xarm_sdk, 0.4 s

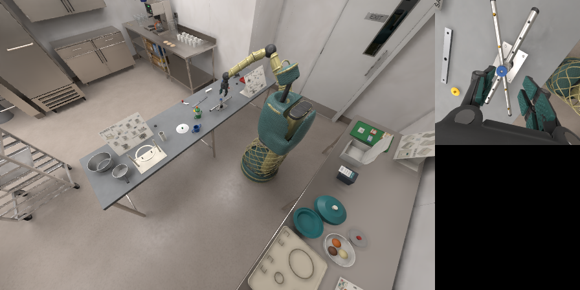R 739 92 1041, 12 6 -99, -96 -23 -14, 56. Base. Camera -379 1156 2145, 44 -37 -82, -67 -75 -2
arm.set_servo_cartesian([738.9, 92.1, 1040.6, -172.2, 1.6, -76.2])
arm.set_gripper_position(427)
base.move(0.0, 0.0, 0.0)

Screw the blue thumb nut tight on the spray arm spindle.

arm.set_servo_cartesian([672.5, 61.4, 1083.0, -161.6, 0.3, -65.9])
arm.set_gripper_position(462)
